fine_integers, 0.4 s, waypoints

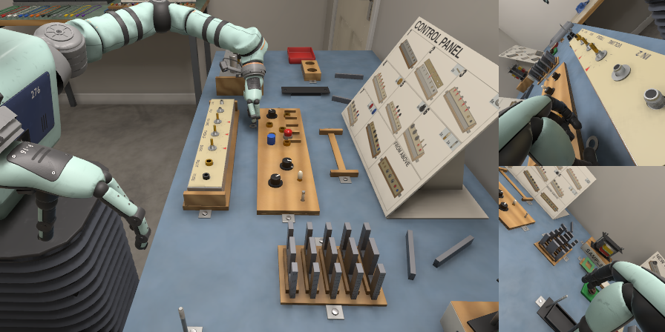R 397 -330 196, -1 0 -100, 100 0 -1, 81, tips 13 -10 103, 18 89 104, 3 90 105. L 553 257 4, 0 -6 -100, -15 99 -6, 17, tips 14 -19 90, 14 -60 91, 6 -37 62. Base. Camera 563 -573 457, -2 81 -59, 100 1 -1
39725,-32993,19601,-22204,-22161,41,8060,1261,-1034,10330,1782,8898,10428,339,8962,10528,55347,25730,420,2402,-31262,873,1704,1409,-1872,9009,1400,-5994,9118,562,-3679,6214,0,0,0

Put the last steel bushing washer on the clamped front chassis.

39725,-32981,19596,-22198,-22154,33,8060,1258,-1031,10331,1785,8896,10429,337,8961,10529,55342,25729,-1642,2453,-31339,847,1755,1406,-1851,9005,1366,-6039,9091,559,-3679,6224,18,-1,-1
